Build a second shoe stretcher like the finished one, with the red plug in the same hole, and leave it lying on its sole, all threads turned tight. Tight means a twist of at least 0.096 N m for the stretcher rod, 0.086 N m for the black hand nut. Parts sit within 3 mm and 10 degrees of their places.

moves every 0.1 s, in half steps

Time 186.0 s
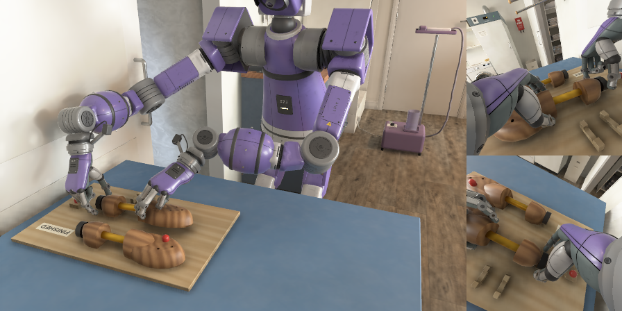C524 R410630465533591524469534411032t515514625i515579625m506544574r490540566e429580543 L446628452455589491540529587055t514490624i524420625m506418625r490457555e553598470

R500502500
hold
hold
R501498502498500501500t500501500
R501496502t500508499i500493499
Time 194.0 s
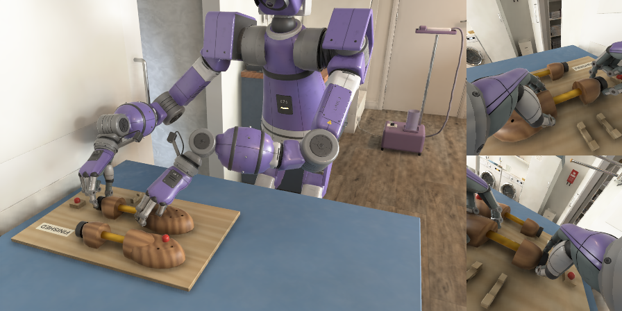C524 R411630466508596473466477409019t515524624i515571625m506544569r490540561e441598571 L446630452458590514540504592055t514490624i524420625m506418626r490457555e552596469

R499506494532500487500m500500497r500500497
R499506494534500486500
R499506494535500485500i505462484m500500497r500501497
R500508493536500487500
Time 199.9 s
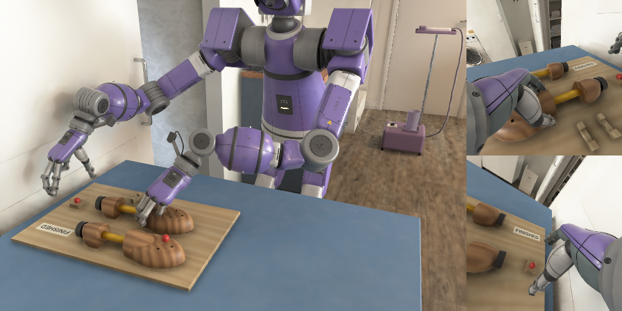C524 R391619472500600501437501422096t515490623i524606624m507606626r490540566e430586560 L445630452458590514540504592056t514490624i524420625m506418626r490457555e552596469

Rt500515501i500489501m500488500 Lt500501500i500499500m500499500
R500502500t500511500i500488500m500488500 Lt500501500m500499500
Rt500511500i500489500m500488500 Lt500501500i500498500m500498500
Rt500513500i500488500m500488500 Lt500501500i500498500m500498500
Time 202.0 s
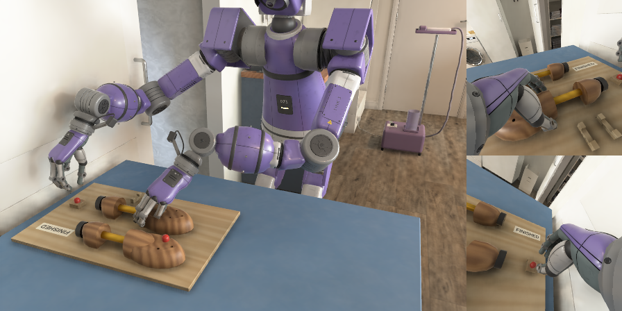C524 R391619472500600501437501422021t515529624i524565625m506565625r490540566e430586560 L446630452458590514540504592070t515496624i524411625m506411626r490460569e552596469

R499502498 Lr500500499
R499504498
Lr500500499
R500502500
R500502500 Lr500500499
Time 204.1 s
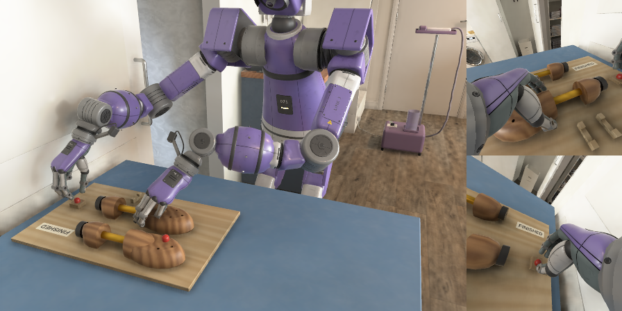C524 R391626472500600500437500422022t515528624i524565625m506565625r490540566e432589560 L446630452458590514540504592070t515496624i524411625m506411626r490460565e552596469

R500524500
R500514500
R500508500
R500504500
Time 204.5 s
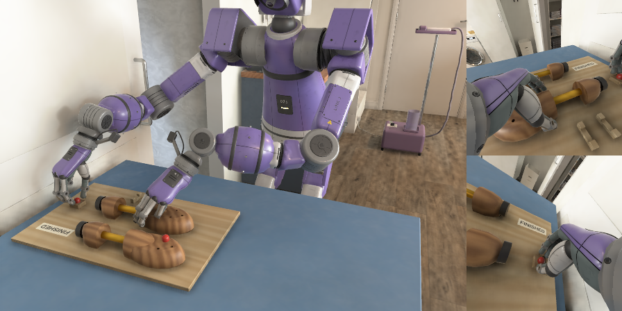C524 R391630472500600500437500422022t515528624i524565625m506565625r490540566e433590561 L446630452458590514540504592070t515496624i524411625m506411626r490460566e552596469

hold
Rt500503500i500498500m500498500
Rt500505500i500496500m500496500
Rt500505500i500496500
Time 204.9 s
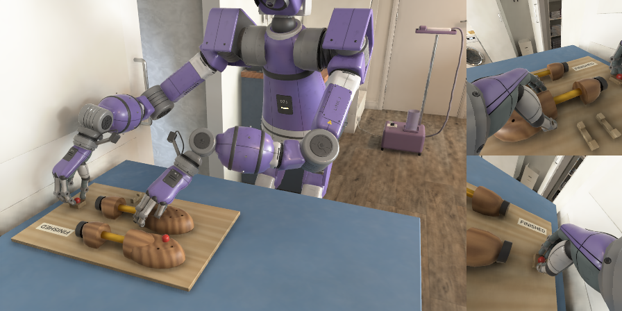C524 R391630472500600500437500422016t515531624i524562625m506562625r490540566e433590561 L446630452458590514540504592070t515496624i524411625m506411626r490460566e552596469

Rt500505500i500496500m500496500
Rt500504500i500496500m500496500
Rt500505500i500496500m500496500 Lr501499500
Rt500499500i500495500m500501500
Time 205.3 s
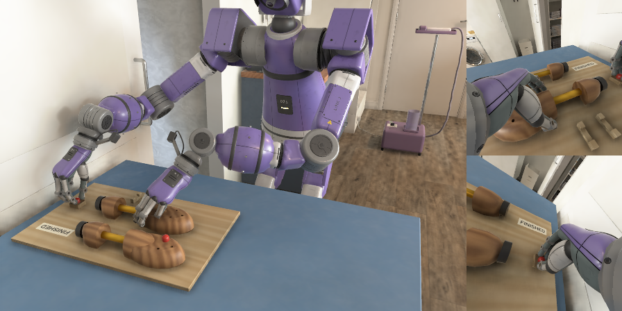C524 R391630472500600500437500422010t515534625i524559626m507559626r490540566e433590561 L446630452458590514540504592070t515496624i524411625m506411626r490460566e552596469

Rt500503499i500499500m500499500
Rt501508498i499498499m500497499r500500497
Rt501507498i499500499m500497499
Ri499498499r500500497 Lr500500501
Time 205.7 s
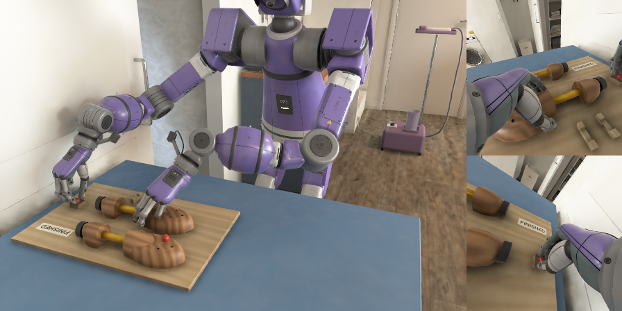C524 R391630472500600500437500422010t515534625i524558625m507559626r490540564e433590561 L446630452458590514540504592070t515496624i524411625m506411626r491459566e552596469

Rr500500497
Lr499501501
Rr500501498
Lr499500500
L499500498
R500498500 L503490498
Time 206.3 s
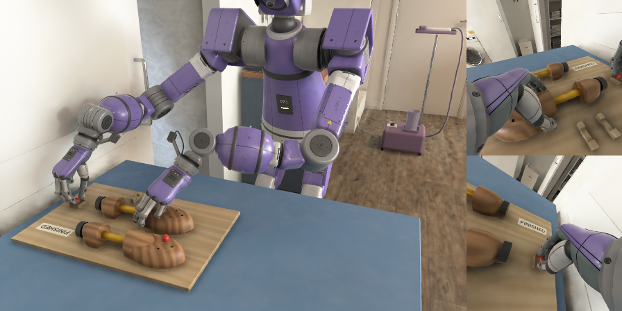C524 R391630472500600500437500422010t515535624i524559625m507559625r490541561e433590561 L446630452458590514540504592070t515496624i524411625m506411626r490460566e552596469

R500492500 L505476497
R500484500 L510462496
R502480499 L513456494e508484479
R511472495499498498500 L518454484500502500500
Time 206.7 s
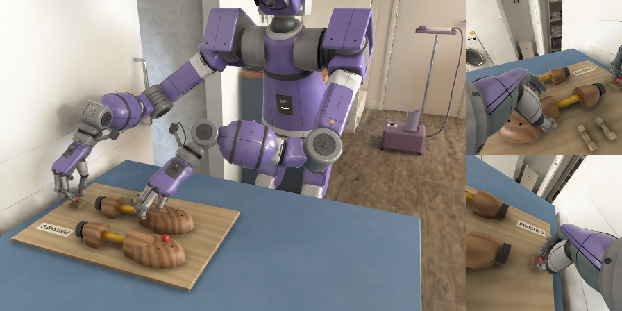C524 R392627472500600500437500422010t515535624i524559625m507559625r490541561e433589561 L448623451458589514540504592070t515496624i524411625m506411626r490460566e553594466

R525464491499494498500 L527456471500506500500
R552458484500488500500 L540464454500512500500
R575458477500484500500 L549476439502516499500
R588462471500482500500 L555486426502520499500
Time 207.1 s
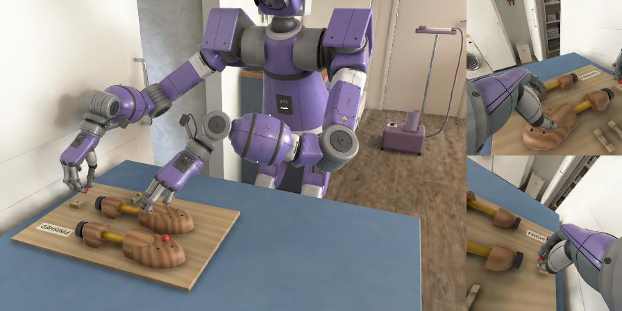C524 R402619469500600499444499417010t515535624i524559625m507559625r490541561e432589560 L456615442459590518547504588070t515496624i524411625m506411626r490460566e561590459

R591468469502480499500 L557496425500520500500e562474464
R594472470502480499500t500506499m500497499r500500499 L558506424500520500500e561474469
R595478471500480500500t500507498i500497499 L557514425500518500500e552478477
R594482470499478498500t500506498 L553522427501518502500
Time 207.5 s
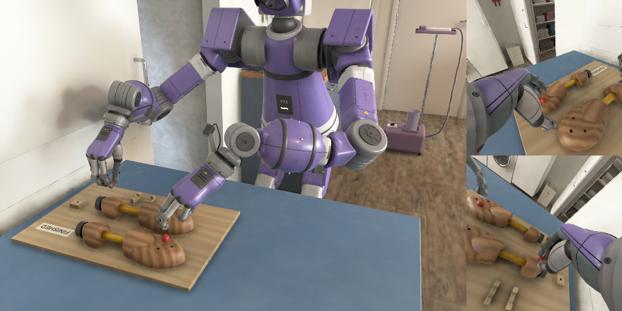C524 R423612462500600500457500410009t515535625i524559625m507559626r490541560e434590555 L469616426463590524560504580070t515496624i524411625m506411626r490460566e574585452

R598486467501478497500t500505499 L551530431500518500500
R598488467502478499500m499496498 L542530443500514500500
R597494470500480500500t500506498 L531526459500510500500
R597500470500480500500t500507498 L518516479
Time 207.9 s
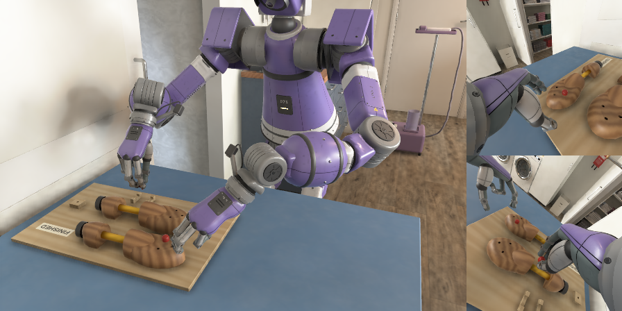C524 R445610455500600500472500404009t515535625i524558625m506559625r490541560e438593546 L478622413465589528568504573070t515496624i524411625m506411626r490460566e579583451

R591506472499480498500m500497499r500500499
R575516477499482498500
R555524482500488500500
R529528489500494500500e510508496
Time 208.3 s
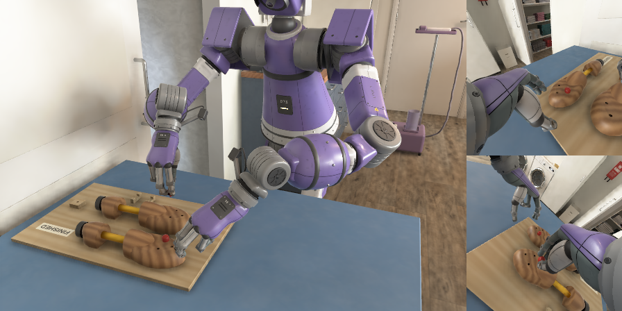C524 R461613450500600500484500401009t515535624i524558625m506559625r490541559e443596539 L479623413465589528568504573070t515496624i524411625m506411626r490460566e580583451

R511532495
R500528500
R498522501
R498512501
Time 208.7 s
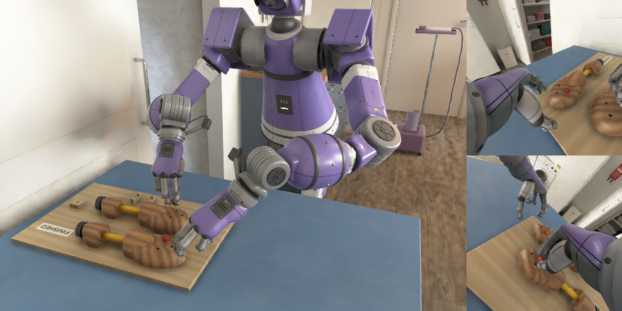C524 R462619450500600500485500401009t515535624i524558625m506559625r490541559e444598541 L479623413465590528568504573070t515496624i524411625m506411626r490460566e579583451

hold
R500500500
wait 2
R501504502503500501500
R503508501504500500500
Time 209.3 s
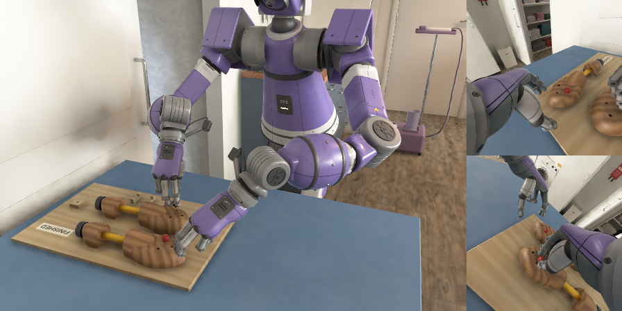C524 R462620450500600501485501401009t515535624i524558625m506559625r490541559e445598541 L479623413465590528568504573070t515496624i524411625m506411626r490460566e579583451

R503510501506500501500
R501510502
R501508502503500501500
R501506502
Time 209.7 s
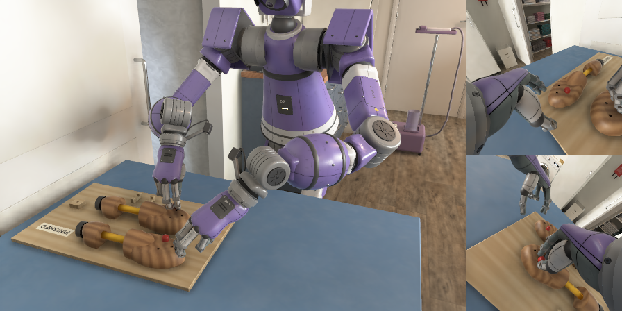C524 R463622451500600504485504401009t515535624i524558625m506559625r490541559e445598540 L479623413465590528568504573070t515496624i524411625m506411626r490460566e579583451

R502504499
hold
R500502500
hold
hold
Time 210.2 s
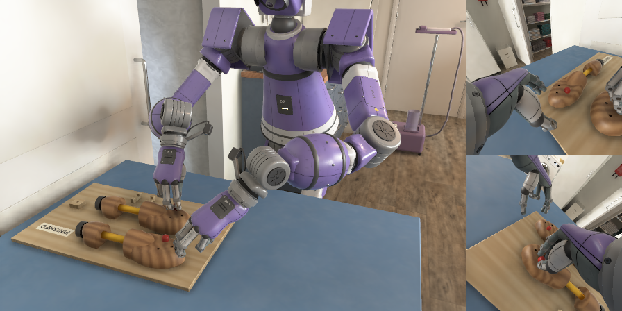C524 R463622451500600504485504401009t515535624i524558625m506559625r490541559e445598540 L479623413465590528568504573070t515496624i524411625m506411626r490460566e579583451

R501500502
R500502500
hold
R500502500
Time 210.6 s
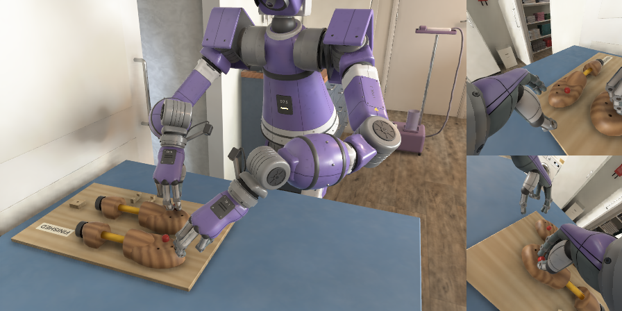C524 R463622451500600504485504401009t515535624i524558625m506559625r490541559e445599540 L479623413465590528568504573070t515496624i524411625m506411626r490460566e579583451

R500504500
hold
hold
R500506500t501508498i499496499m500496499
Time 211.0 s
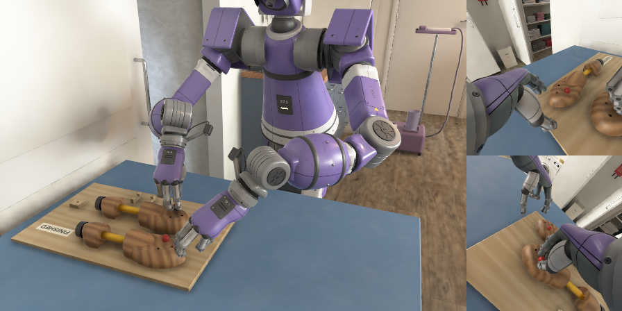C524 R463623451500600504485503401009t515535624i524558625m506559625r490541559e445599540 L479623413465590528568504573070t515496624i524411625m506411626r490460566e580583451

R500508500501500502500t502514495i498493497m500493497
R500510500t502520493i498490497m500490496r500501499
R500512500499500503500r500501498
R500514500t502520493i498491497
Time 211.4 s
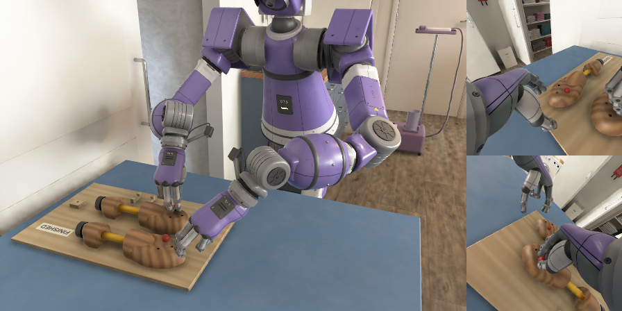C524 R463623450498600503485503401007t515536624i524557625m507558625r490542558e446599540 L479623413465590528568504573070t515496624i524411625m506411626r490460566e580583451

R501514502501500502500r500501498
R501516502501500502500
R501518502501500502500
hold
